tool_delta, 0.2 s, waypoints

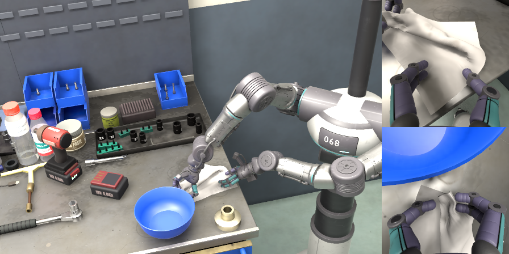R -92 967 994, -42 90 -13, -73 -26 63, 22, tips 0 -17 84, 8 16 85, -8 16 85. L 44 973 1061, -79 57 24, 36 11 93, 45, tips 0 28 96, 8 -27 97, -8 -28 97. Camera 985, -4 58 81, 100 7 0

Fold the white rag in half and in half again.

R502503476500500500502t500498500i500502500m500501500 L497500503501499501505t500505501i500500500m500500500
